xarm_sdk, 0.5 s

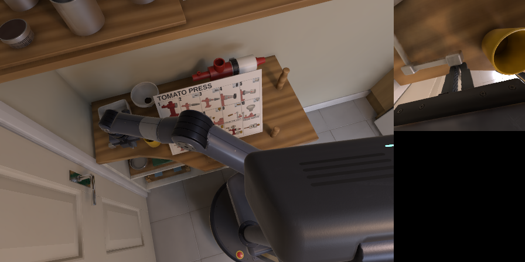R 408 526 54, -1 -1 -100, -6 -100 1, 9. Base. Camera -21 281 974, 41 -4 -91, -25 -97 -7
arm.set_servo_cartesian([407.7, 525.8, 54.4, 179.7, 0.4, -3.4])
arm.set_gripper_position(72)
base.move(0.0, 0.0, 0.0)

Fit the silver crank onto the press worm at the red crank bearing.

arm.set_servo_cartesian([447.7, 473.7, 162.4, 176.0, 2.0, -28.0])
arm.set_gripper_position(0)
base.move(0.0, 0.2, 0.0)
